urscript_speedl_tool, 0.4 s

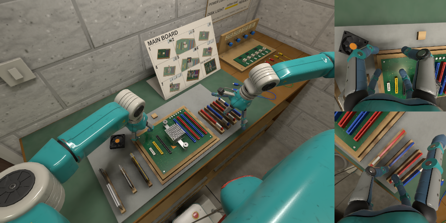R 242 562 431, -26 96 11, 77 14 62, 13, tips 0 -14 123, 95 0 110, 0 13 123, -90 0 114. L -124 576 365, -4 97 24, 19 -23 95, 67, tips 0 40 123, 40 0 123, 0 -40 123, -40 0 123. Base. Camera 1521, -1 79 61, 100 2 0

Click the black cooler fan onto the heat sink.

speedl(in_tool([0.000, 0.000, 0.000, 0.00, 0.00, 0.00]), a=5) # right
rq_move(229) # right
set_thumb([0.000, 0.000, 0.000]) # right
set_index([0.000, 0.000, 0.000]) # right
set_middle([0.000, 0.000, 0.000]) # right
set_ring([0.000, 0.000, 0.000]) # right
speedl(in_tool([0.139, -0.082, 0.032, 0.33, -0.09, -0.28]), a=5) # left
rq_move(120) # left
set_thumb([0.000, 0.000, 0.000]) # left
set_index([0.000, 0.000, 0.000]) # left
set_middle([0.000, 0.000, 0.000]) # left
set_ring([0.000, 0.000, 0.000]) # left
set_base([0.000, 0.000, 0.000])
